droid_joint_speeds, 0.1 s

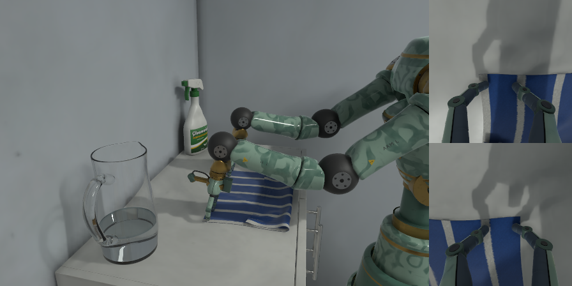R joints 54 -15 -12 50 -3 -91 108, 529 -12 11, 19 0 -98, 1 -100 0, 28, tips 0 -20 96, 0 19 97. L joints 48 8 2 64 5 -98 85, 522 235 10, 18 0 -98, 2 -100 0, 28, tips 0 20 96, 0 -19 96. Torso joints 380. Camera 331 870 415, 26 -91 -33, -96 -27 -1

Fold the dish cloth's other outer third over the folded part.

[0.00, 0.00, 0.00, -0.01, 0.00, 0.00, 0.00, 0.72, 0.000, 0.041, 0.000, 0.000, -0.052, 0.000, 0.00, 0.00, 0.00, -0.01, 0.00, 0.00, 0.00, 0.72, 0.000, -0.051, 0.001, 0.000, 0.040, -0.002, 0.000]
